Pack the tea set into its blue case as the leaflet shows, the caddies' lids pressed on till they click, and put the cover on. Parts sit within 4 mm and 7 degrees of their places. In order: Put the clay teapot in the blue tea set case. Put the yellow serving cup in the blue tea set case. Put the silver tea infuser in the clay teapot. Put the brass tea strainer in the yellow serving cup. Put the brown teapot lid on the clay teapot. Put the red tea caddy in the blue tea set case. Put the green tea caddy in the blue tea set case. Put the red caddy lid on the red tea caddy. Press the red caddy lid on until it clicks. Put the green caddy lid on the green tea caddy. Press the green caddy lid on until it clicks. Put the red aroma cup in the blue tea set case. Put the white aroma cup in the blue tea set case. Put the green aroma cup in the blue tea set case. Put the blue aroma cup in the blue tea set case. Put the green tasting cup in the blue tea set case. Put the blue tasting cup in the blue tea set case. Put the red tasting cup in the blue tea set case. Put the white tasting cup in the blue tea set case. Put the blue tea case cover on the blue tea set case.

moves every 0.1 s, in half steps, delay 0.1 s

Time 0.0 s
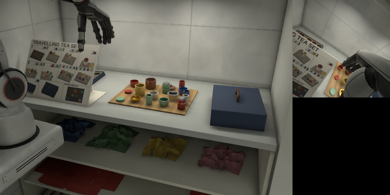C523 R437569562500600499539501592136t521485675i530648677m506649678r482650673l460647646e380488440

hold
R502494499
R502480499e500482500
R500464500e500464500
R500450500e500456500
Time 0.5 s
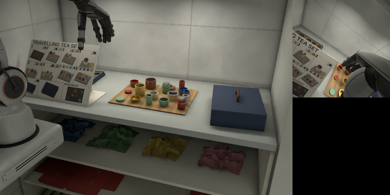C523 R437564562500600500539501592136t521485675i530648677m506649678r482650673l460647646e380484440

R500450497e499458498
R500454497e499460498
R500458500e500460500
R500464500e501460502
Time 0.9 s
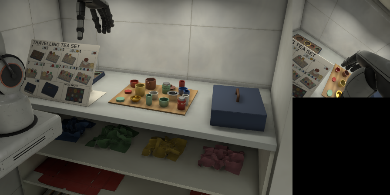C523 R437554562500600500539501592136t521485675i530648677m506649678r482650673l460647646e379475440

R502476499e501462502
R500490497
hold
hold
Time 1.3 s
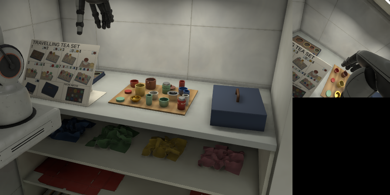C523 R437551562500600499539501592136t521485675i530648677m506649678r482650673l460647646e380470440

hold
hold
B502498500
B510492500
B521482500
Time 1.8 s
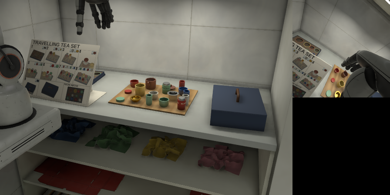C523 R438551562500600499539501592136t521484675i530648677m506649678r482650673l460647646e381470441

B531473500
B538467501
B541464501
R501500502 B539466500
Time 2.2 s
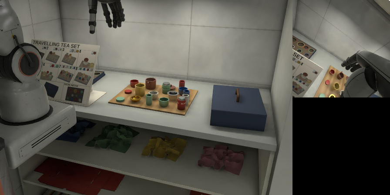C523 R458551572500600499539501592136t521484675i530648677m506649678r482650673l460647646e400470450

B532472500
B522482500
B510492500
hold
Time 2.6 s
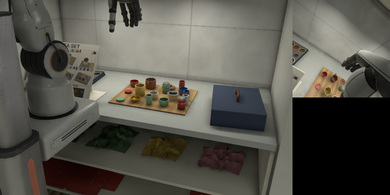C523 R470551578499600499539501592136t521484675i530648677m506649678r482650673l460647646e412470457

hold
hold
hold
hold
